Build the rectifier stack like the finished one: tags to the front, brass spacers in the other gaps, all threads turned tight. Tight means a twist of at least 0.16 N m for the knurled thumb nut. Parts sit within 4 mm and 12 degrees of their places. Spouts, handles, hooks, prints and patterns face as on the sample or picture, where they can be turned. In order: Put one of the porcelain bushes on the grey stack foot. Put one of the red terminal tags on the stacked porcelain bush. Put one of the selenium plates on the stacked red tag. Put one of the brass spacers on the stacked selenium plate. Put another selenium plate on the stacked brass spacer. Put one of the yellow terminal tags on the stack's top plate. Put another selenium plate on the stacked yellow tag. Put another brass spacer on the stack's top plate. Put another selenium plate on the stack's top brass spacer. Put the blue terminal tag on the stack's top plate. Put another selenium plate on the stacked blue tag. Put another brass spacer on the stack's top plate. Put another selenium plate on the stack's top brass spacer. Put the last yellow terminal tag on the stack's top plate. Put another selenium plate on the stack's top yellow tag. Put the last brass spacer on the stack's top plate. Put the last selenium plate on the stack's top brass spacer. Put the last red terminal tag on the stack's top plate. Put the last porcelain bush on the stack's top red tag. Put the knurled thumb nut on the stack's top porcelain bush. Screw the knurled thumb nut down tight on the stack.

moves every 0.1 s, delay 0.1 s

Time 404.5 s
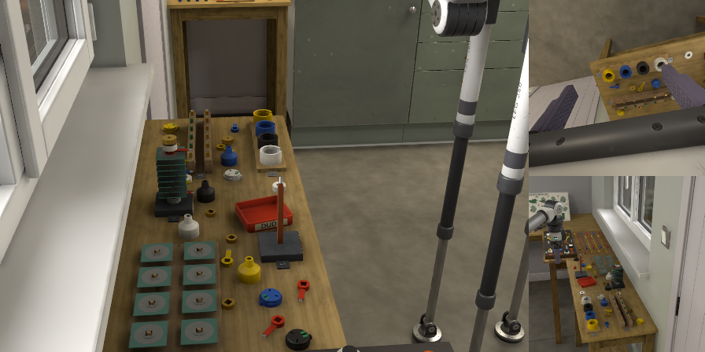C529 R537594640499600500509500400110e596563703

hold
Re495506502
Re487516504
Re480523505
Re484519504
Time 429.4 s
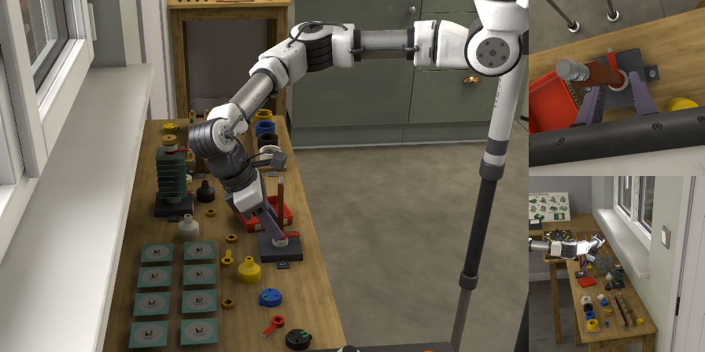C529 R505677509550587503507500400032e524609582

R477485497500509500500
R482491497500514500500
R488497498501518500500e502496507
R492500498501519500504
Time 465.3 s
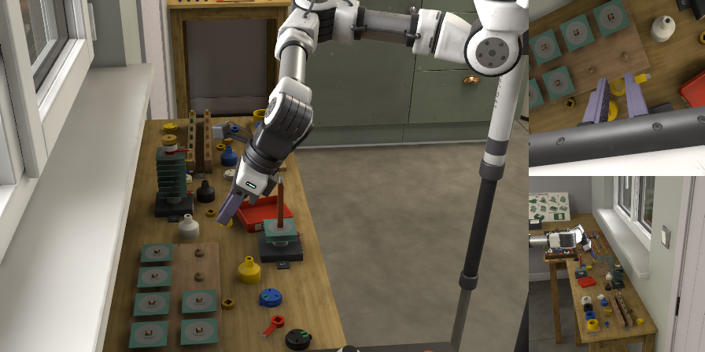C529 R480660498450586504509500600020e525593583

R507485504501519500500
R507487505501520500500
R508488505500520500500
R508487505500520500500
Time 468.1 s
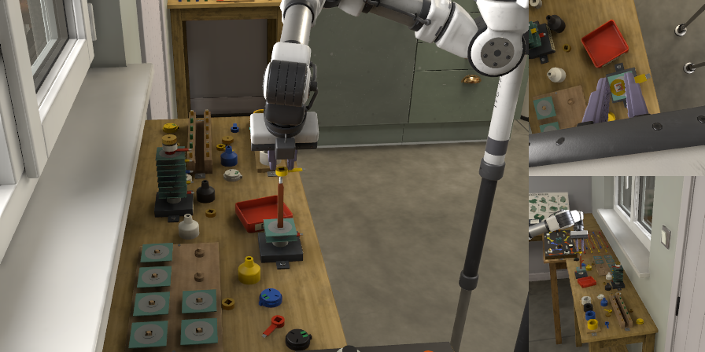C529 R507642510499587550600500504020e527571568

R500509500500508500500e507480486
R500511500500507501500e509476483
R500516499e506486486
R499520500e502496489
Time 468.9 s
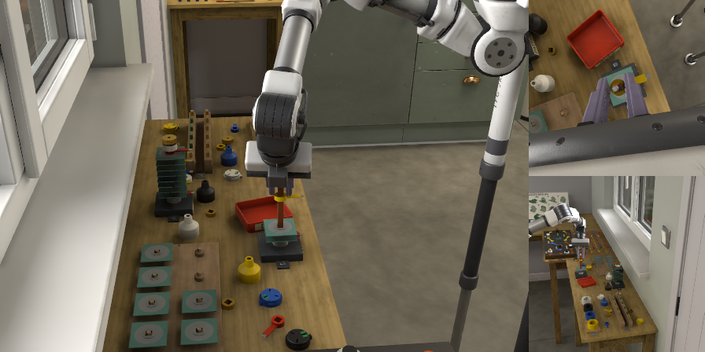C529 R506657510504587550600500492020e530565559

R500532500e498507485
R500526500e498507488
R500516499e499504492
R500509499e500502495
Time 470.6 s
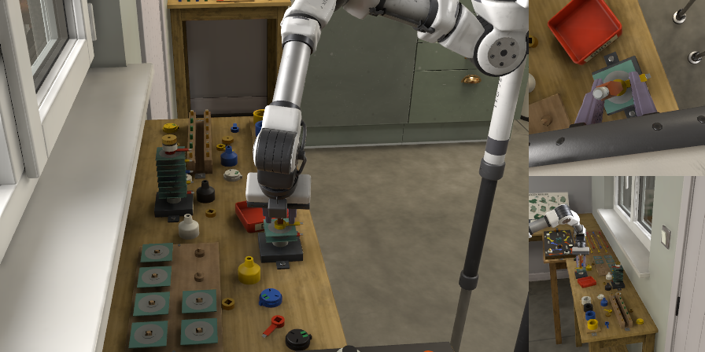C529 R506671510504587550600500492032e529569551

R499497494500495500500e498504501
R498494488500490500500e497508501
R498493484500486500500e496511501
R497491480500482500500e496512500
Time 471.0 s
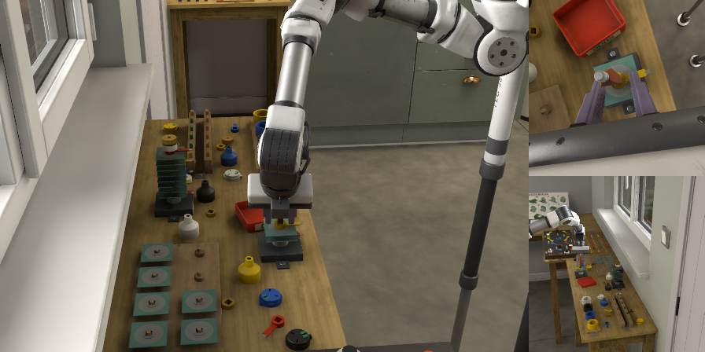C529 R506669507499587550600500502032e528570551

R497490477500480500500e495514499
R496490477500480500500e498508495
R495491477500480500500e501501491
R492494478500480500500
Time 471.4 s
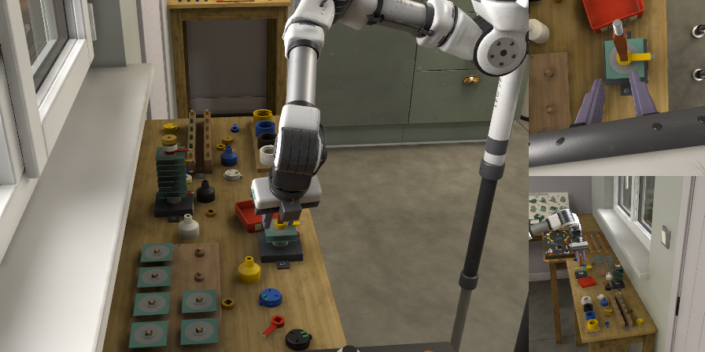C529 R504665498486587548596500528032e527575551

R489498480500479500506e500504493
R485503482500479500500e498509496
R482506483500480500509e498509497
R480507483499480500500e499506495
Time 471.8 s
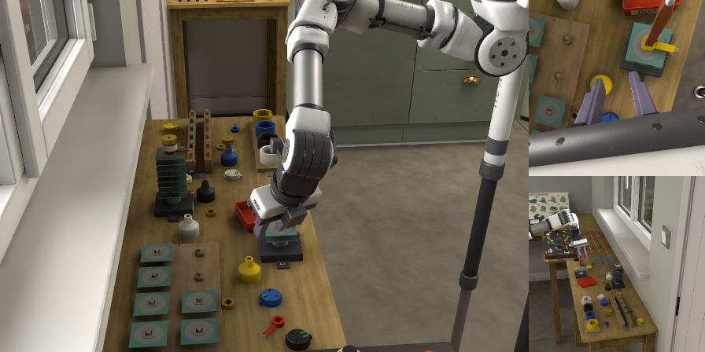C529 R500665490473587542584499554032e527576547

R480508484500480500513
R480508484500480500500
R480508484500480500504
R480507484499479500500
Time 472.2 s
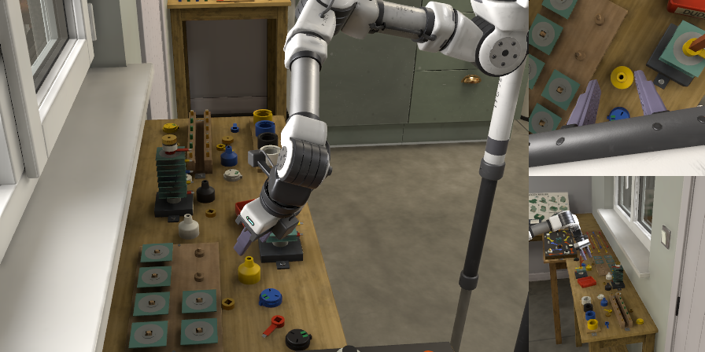C529 R492668484463587534566499575049e527579545

R480507484499479500504
R481507484499480500500
R481508483500480500504
R481508483500480500500
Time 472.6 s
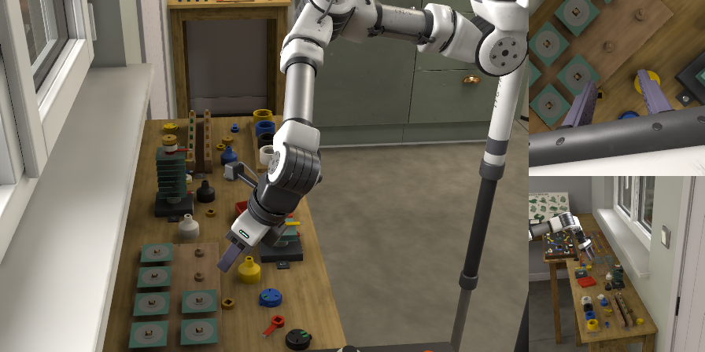C529 R484671477455587521542500591057e526581545

R481508483500480500503
R480507484499480501500
R481507484499480501505
R482507485499481500500
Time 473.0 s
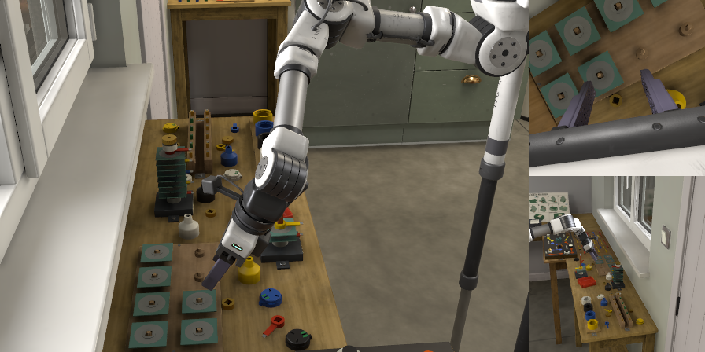C529 R476674471451587508516500599065e525584545

R484506486500483500500
R488504489500487500500
R494503493500491500500
R497501497
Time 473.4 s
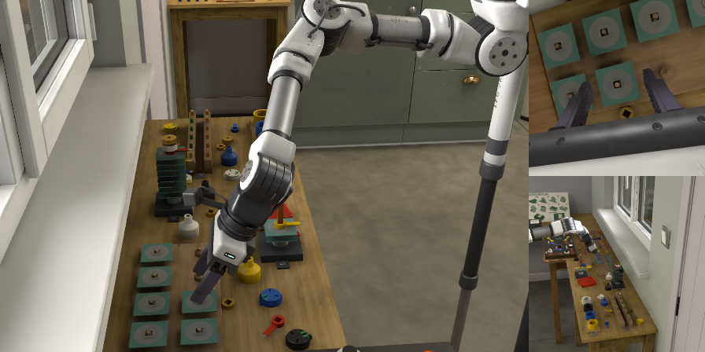C529 R470676465450587498494499600065e525588546

hold
hold
hold
R500504500
R500508500
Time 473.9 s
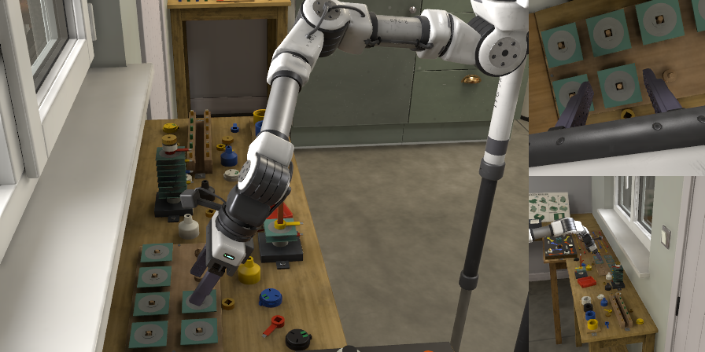C529 R470676465450587496492500600065e524588546

R501514500
R501516500
R501514500
R500509500
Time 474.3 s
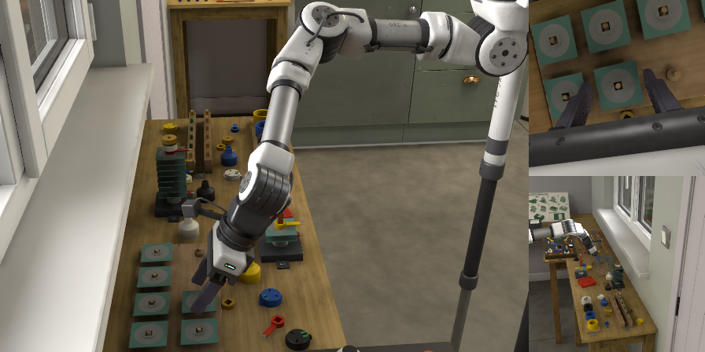C529 R470682465450587497492499600065e524591545

R499504500
R500502500
hold
R500500499500500500483
R500500500
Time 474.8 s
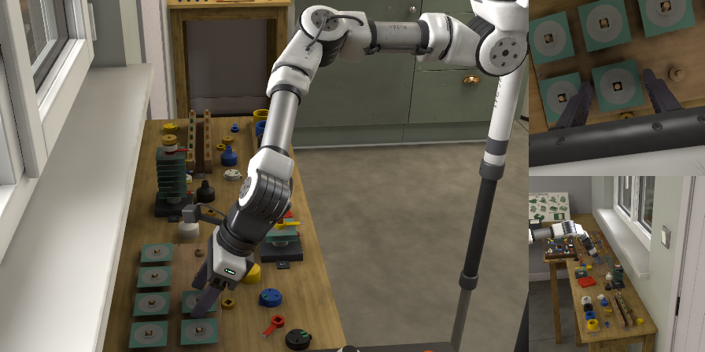C529 R470683465450587497492500600065e524593545

R500500500
hold
hold
hold
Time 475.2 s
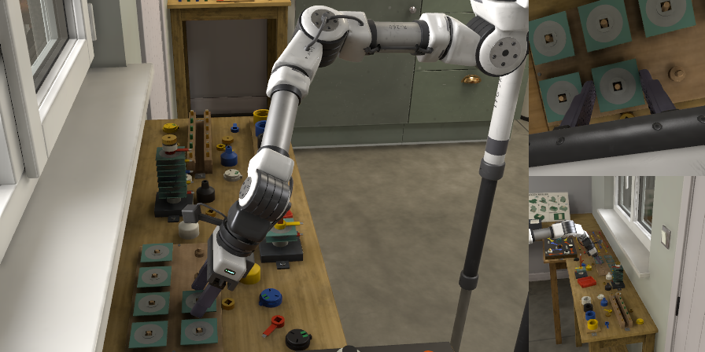C529 R470683465450587497492500600057e524593545

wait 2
R500497500
R501493500
R503485502
R507477505
R512469511e502472517
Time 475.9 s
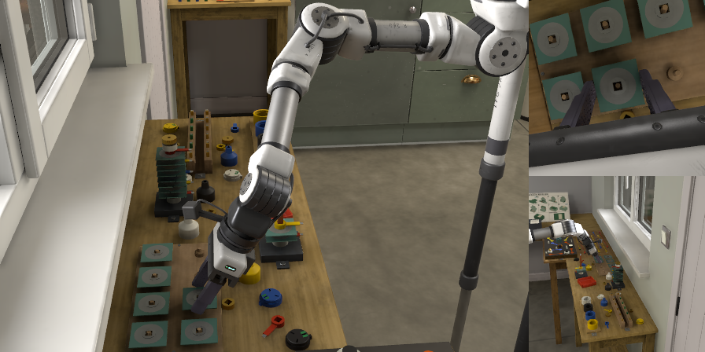C529 R470681465450587496492500600057e524591546

R518465519e503466522
R522463526e505463531
R524464531e504473540
R525465534e503485547
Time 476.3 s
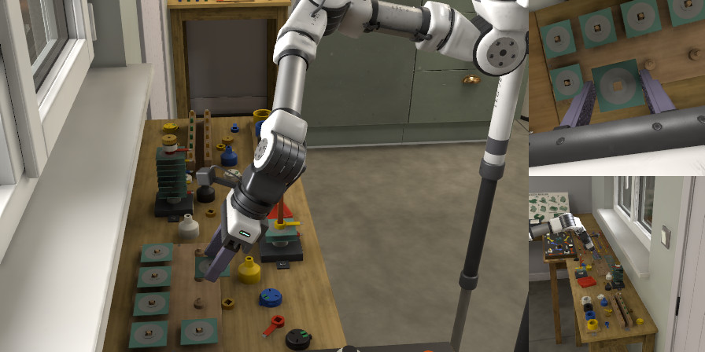C529 R477667472450586496492500600057e525578554

R525465534500500499500e502497552
R525464534e503502551
R525464534e505504549
R525468534e509497543
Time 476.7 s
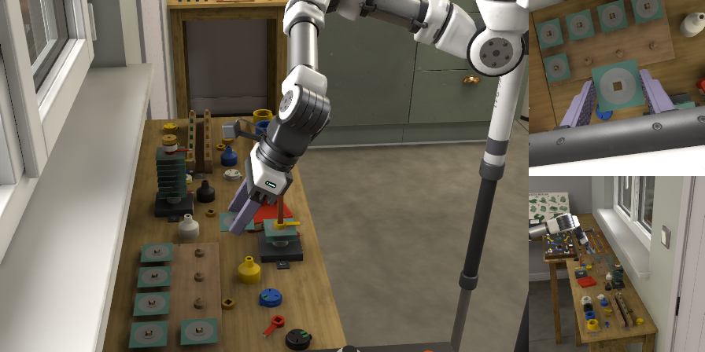C529 R487653485450587496492500600057e527575574

R524475533e510499539
R523484531e508506536
R522493529e508507532
R520501526
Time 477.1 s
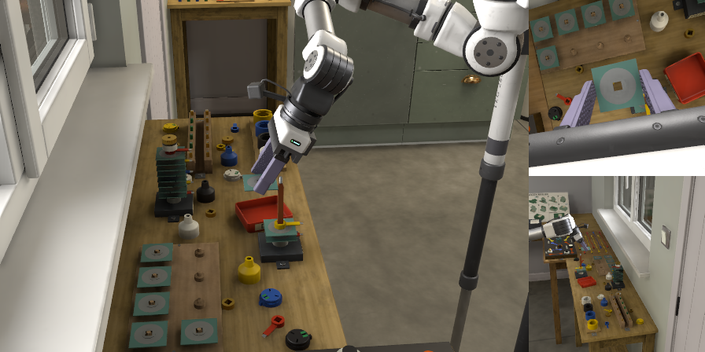C529 R497643498450587496492500600057e530575590

R518504522
R513504516
R508503511
R504502505
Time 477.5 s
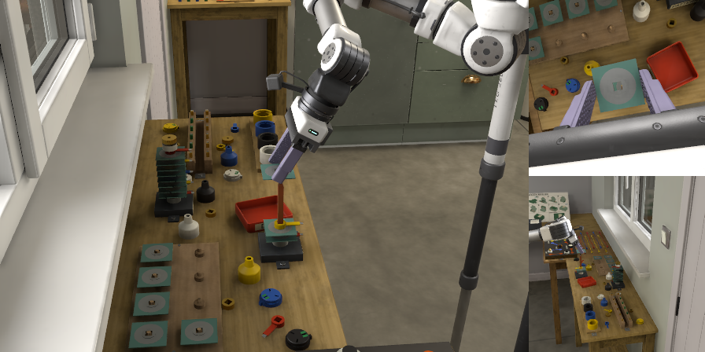C529 R504643507450587496492500600057e534576599

hold
hold
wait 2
R500501500
R500503500
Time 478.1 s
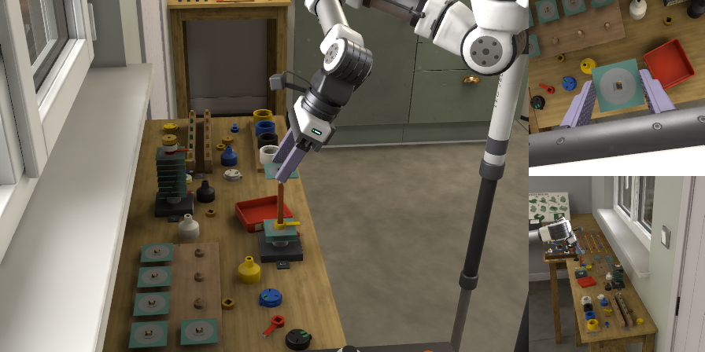C529 R505644509450587496492500600057e534576600

R500507500
R500510499
R500514499
R500517500
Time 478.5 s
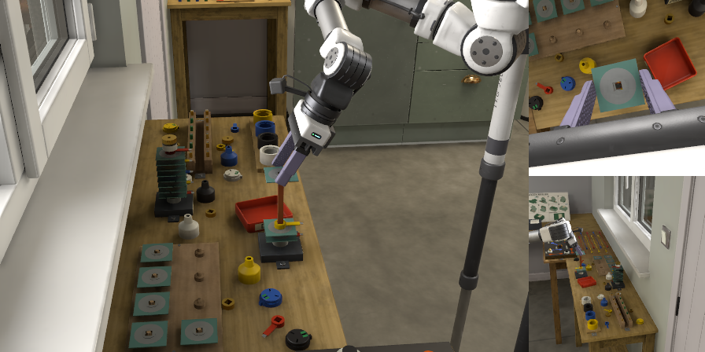C529 R505646509450587496492500600057e534577600

R500522500
R500527500
R499533500
R500536500
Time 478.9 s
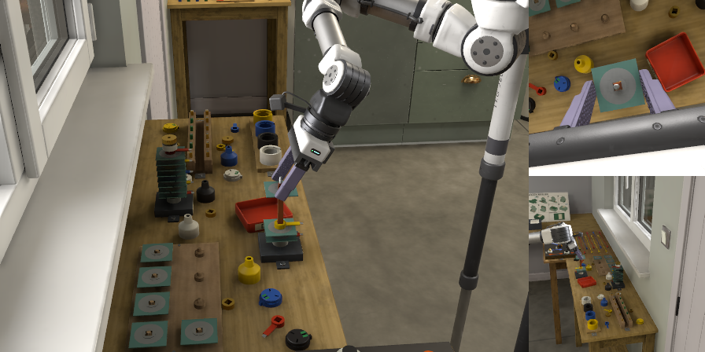C529 R505655508450587497492500600057e532581599

R500534500
R500529500
R500520500
R500511500
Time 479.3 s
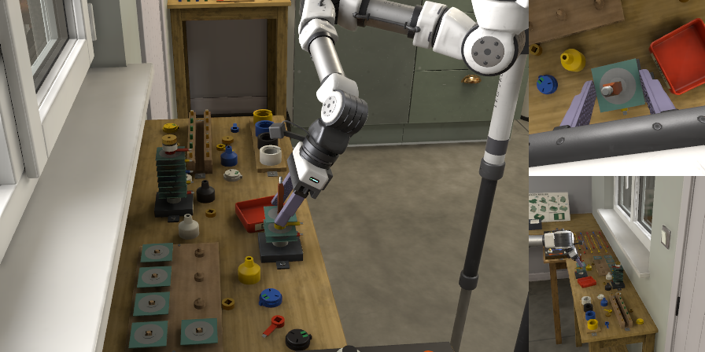C529 R505668508450587496492500600057e530590597

R500504500
R500501500
hold
hold
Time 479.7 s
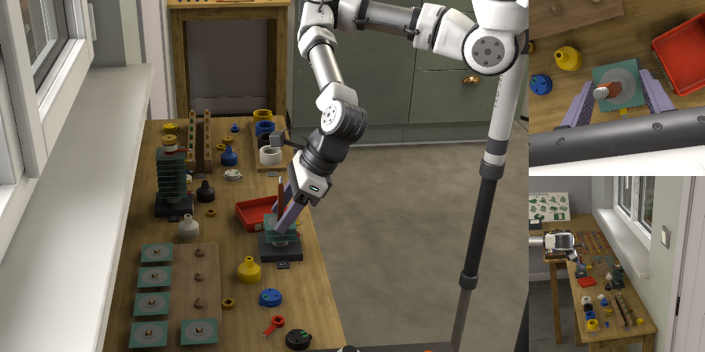C529 R505671508450587496492500600057e529591597

R500500500500500500511
hold
hold
hold
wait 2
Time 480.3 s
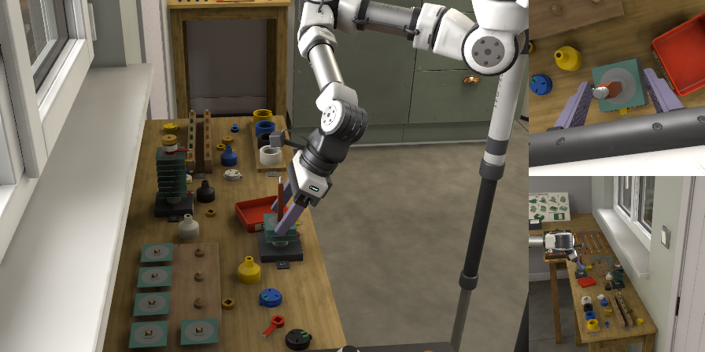C529 R505671508450587496492500600068e529591597

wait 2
R500494500
R500486500
R500472500
R500460500e507474506
R499450500e509469507
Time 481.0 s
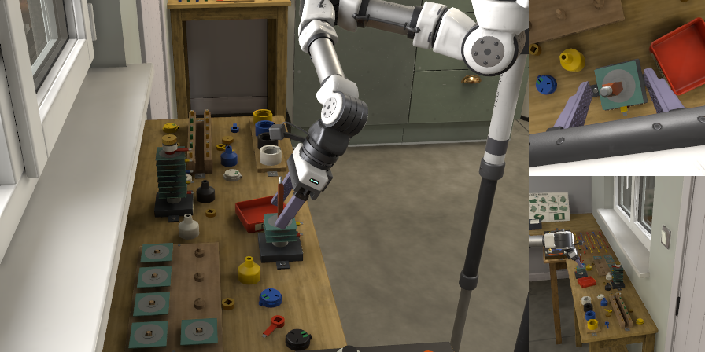C529 R505666508450587496492500600068e530588597

R498449502e511470507
R494459505500502500500e510477508
R488476511500504500492
R480498518500507500500
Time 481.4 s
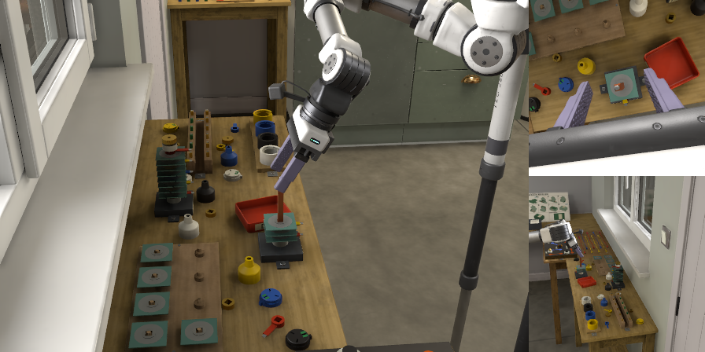C529 R504647509450587497493500600068e534577600

R473517524500509500485
R469530528500511500500
R468535530500511500494
R467536530500511500500
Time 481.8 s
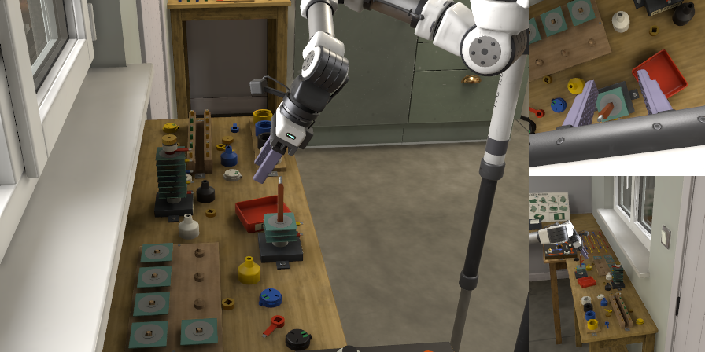C529 R494651518450587502504500600053e535580604

R467536530500511500494
R467536530500511501500
R468536530500511501493
R471534529500511500500
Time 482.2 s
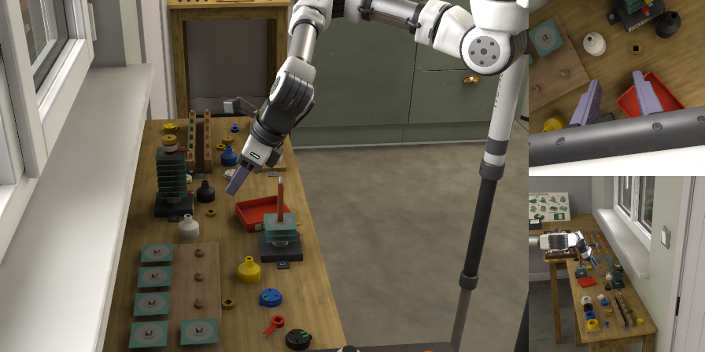C529 R481665530451587510520500598041e535588608

R474530525500510500500
R480521518500507500500
R487514512500504500500
R494506506500502501500
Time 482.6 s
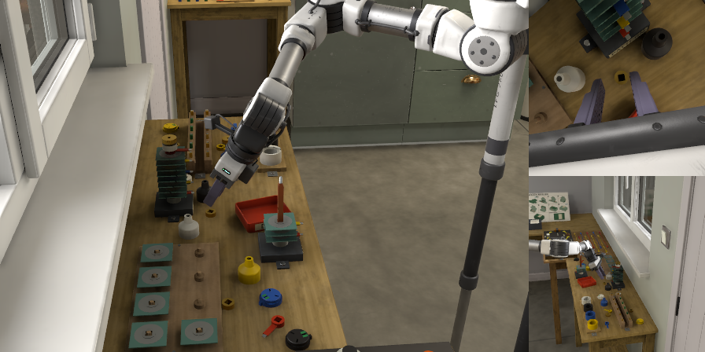C529 R470677540453587516533500594034e534596608

hold
hold
R500503499
R500507499
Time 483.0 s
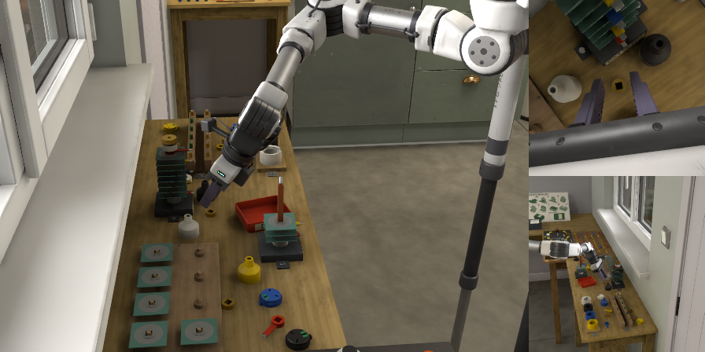C529 R469679542453586517534500594034e534597608

R500513499500499500500
R499516500
R499514500
R500509500
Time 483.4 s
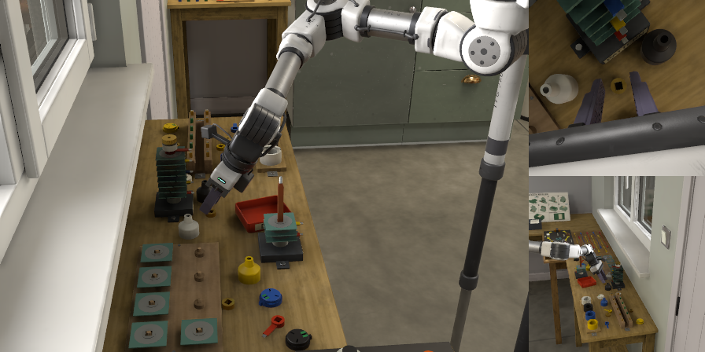C529 R469683542453586517534500594034e534600608

R501504500
hold
hold
R500500500500500500479
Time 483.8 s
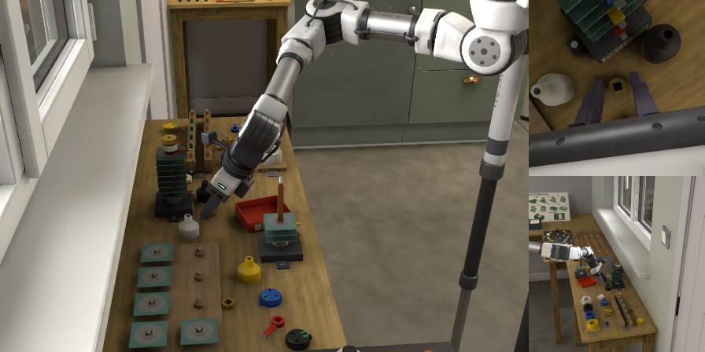C529 R469686542453586517534500594034e534602608

hold
hold
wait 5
R500498499500500500490
R500494499
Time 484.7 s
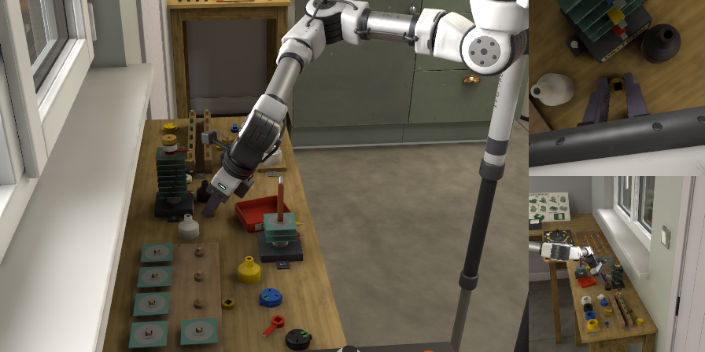C529 R469686542453586517534500594021e534602608

R503485498500499500500
R507477496500498500500e502481502
R514470490500497500500e502477501
R520466484500495499500
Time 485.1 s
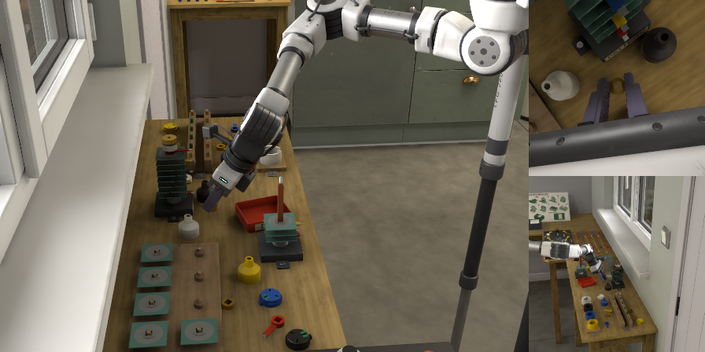C529 R470681541452586516532500595020e534598608

R526464478500492499500
R529464474500490500500
R530464471500489500500
R530465471500489500500
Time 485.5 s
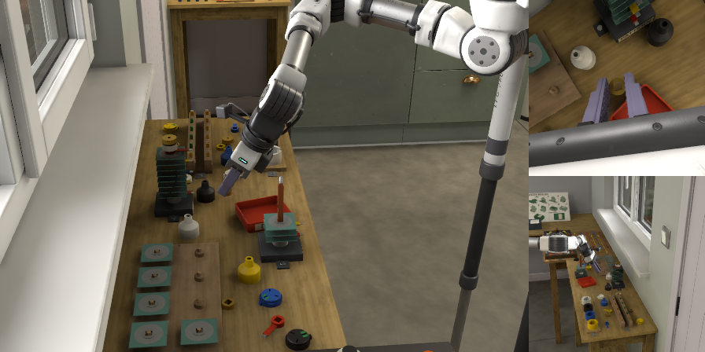C529 R479666533451586511523500597020e535589608

R530465471500490500500
R531465471500490500500
R531466471500489499500
R530469472500489499500
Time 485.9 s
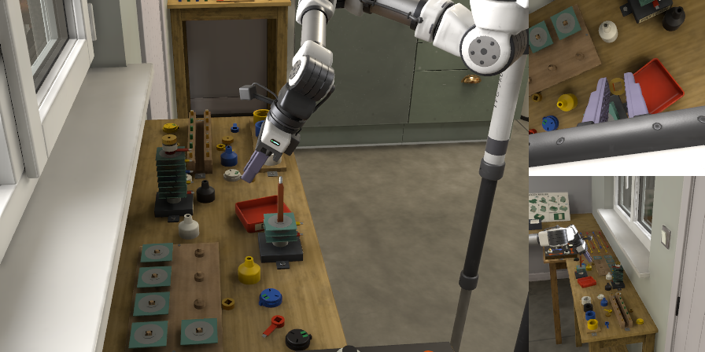C529 R492652521450586504508500600020e536581606

R526477476500491500500
R521487480500493500500
R514496486500495500500
R509501492500497500500
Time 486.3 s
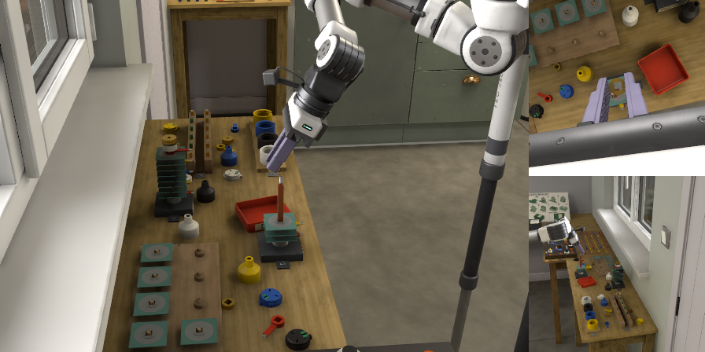C529 R503643511450586498495500600020e535575602

R504502497
hold
hold
R500502499500499500500
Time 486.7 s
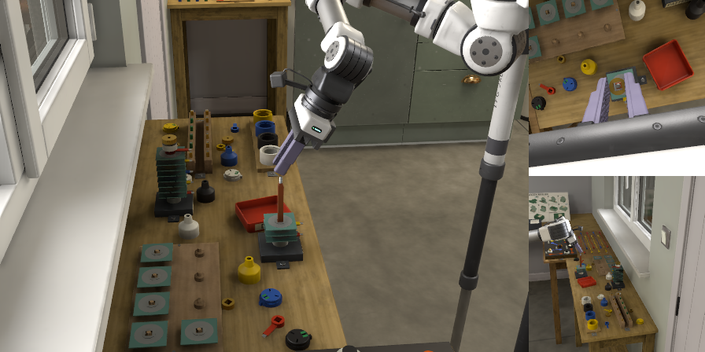C529 R505643509450586497493500600020e535575600

R500503499
R500507499
R500510499
R500513499
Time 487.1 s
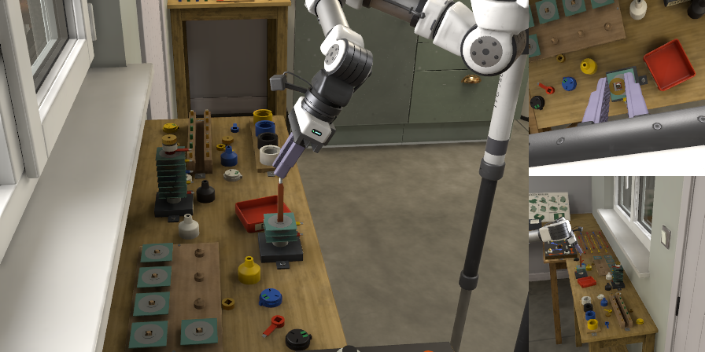C529 R505645509450586496492500600020e534576600

R499516499500499500500
R500521500
R500526500
R500532500
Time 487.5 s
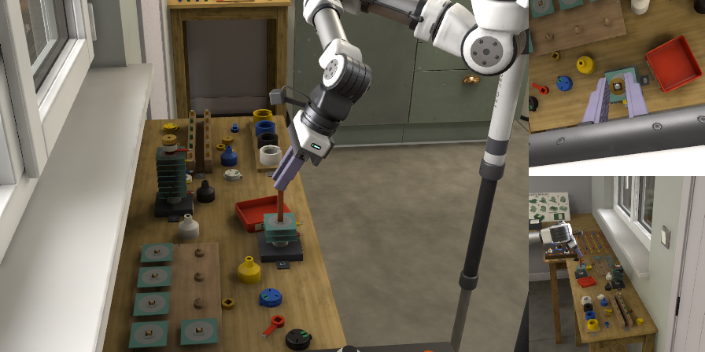C529 R505652508450586496491500600020e533579599

R500535500
R500532500
R500527500e496512497
R500518500
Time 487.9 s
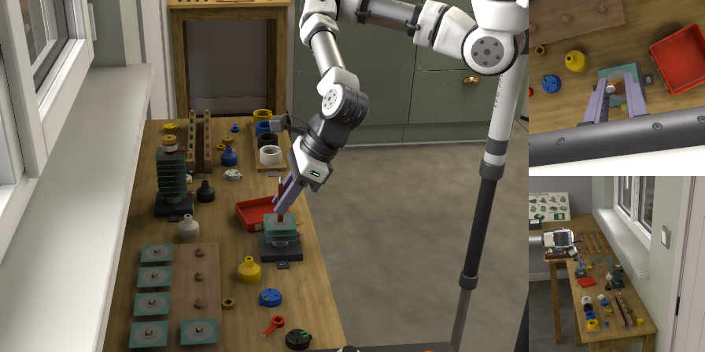C529 R505665508450586496491500600020e530587598

R500510500
hold
hold
hold
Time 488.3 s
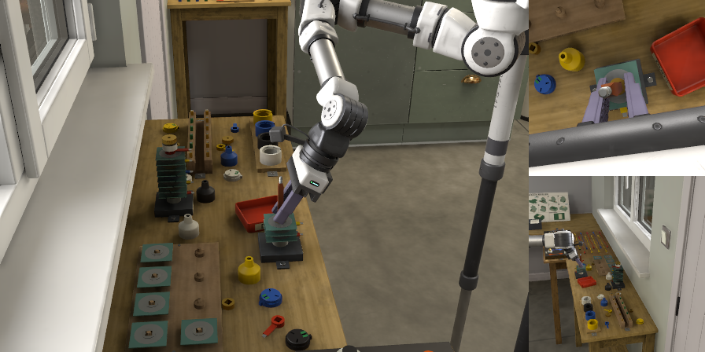C529 R505669508450586496491500600020e530589597

R500500500500500499512
hold
R500500500500500500500
hold
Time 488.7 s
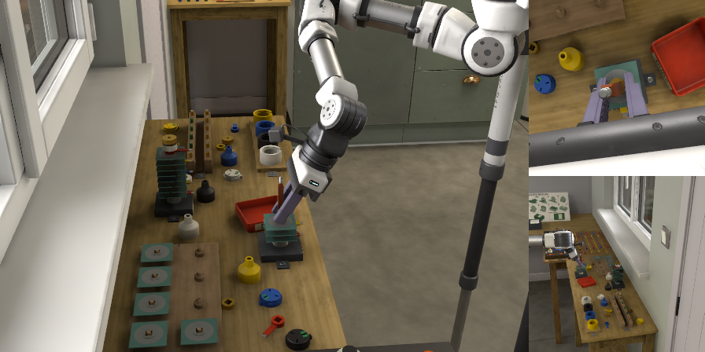C529 R505669508450587496491500600020e530589597

hold
hold
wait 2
R503494500
R507487501
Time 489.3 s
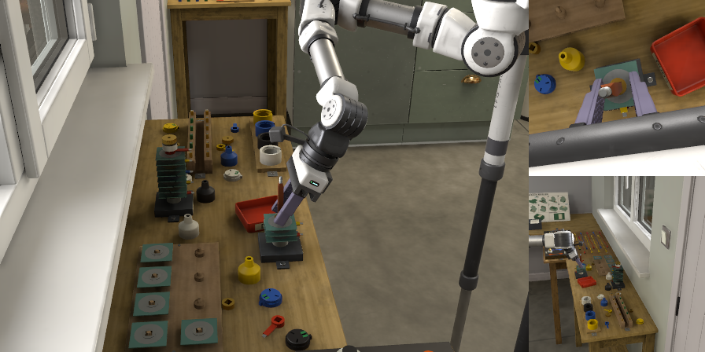C529 R505669508450587496491500600032e530589597

R515474502500500501500
R520463502
R525454502500501501500
R524452502500501501500
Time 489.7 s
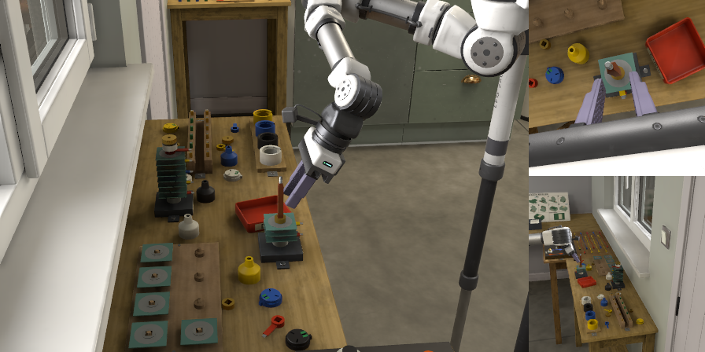C529 R511657509449586496491500600032e531583598

R515460501500500502500
R501473500500500502506
R480492498
R463507495500500501511
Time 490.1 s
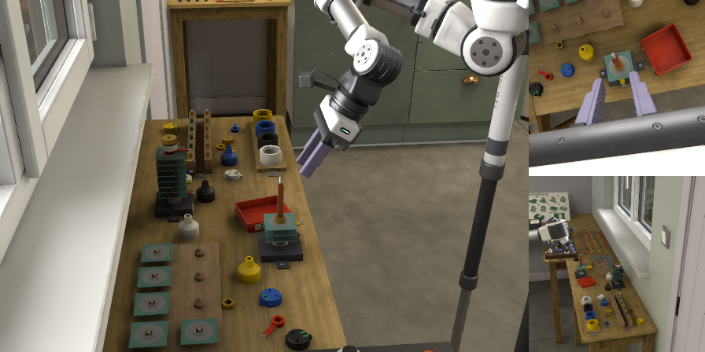C529 R515643509447585496492500600032e535575600

R451518494
R447521493500500502505e492513493
R445523494
R445523493500500502504
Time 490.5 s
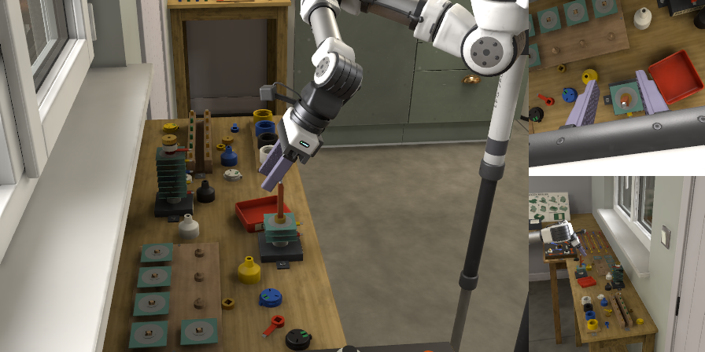C529 R496649507446584496492499600048e533579598

R445523493499500502500
R445523493499500502505
R445523494500500502500
R445523493500500502508
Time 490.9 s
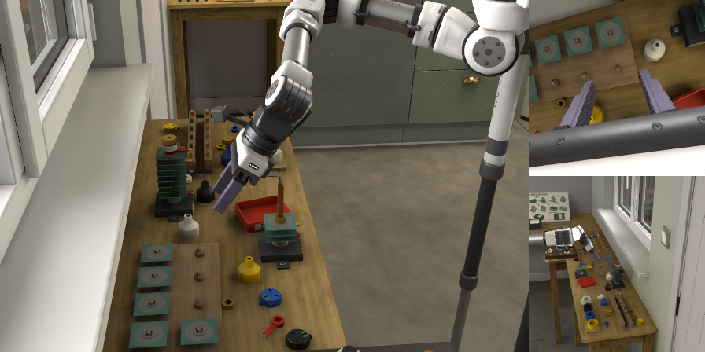C529 R474658504444583496492500600057e529587593

R446523493500500502500
R448524494499500502500
R456526495499500502500
R467527496500500502500
